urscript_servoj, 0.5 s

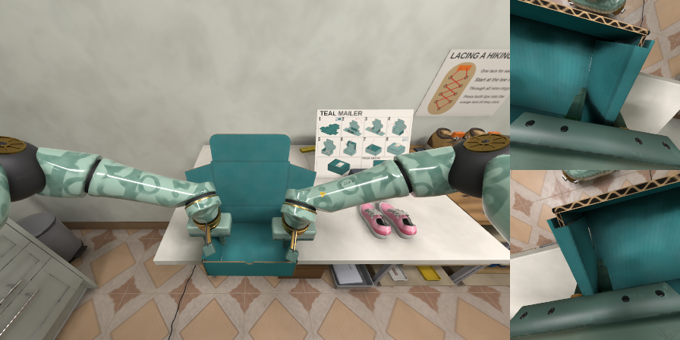R joints 102 22 -125 103 -120 65 -111, 453 -103 870, 13 0 -99, 0 100 0, 9. L joints 102 26 -124 103 -117 66 -118, 458 118 878, 10 -2 -99, 1 100 -2, 31. Torso joints 346. Base. Head 0 38. Camera 149 -1 1395, 79 0 -61, 0 -100 0
servoj([1.7780, 0.3800, -2.1862, 1.8052, -2.0878, 1.1343, -1.9437]) # right
rq_move(234) # right
servoj([1.7773, 0.4458, -2.1576, 1.7996, -2.0401, 1.1484, -2.0599]) # left
rq_move(182) # left
set_torso([0.346])
set_base([0.000, 0.000, 0.0000])
set_head([-0.0017, 0.6621])

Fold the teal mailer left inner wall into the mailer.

servoj([1.8019, 0.3927, -2.1874, 1.8338, -2.1040, 1.1438, -1.9290]) # right
rq_move(185) # right
servoj([1.7724, 0.4474, -2.1686, 1.7912, -2.0478, 1.1535, -2.0565]) # left
rq_move(252) # left
set_base([0.000, 0.000, 0.0003])
set_head([0.0001, 0.6639])
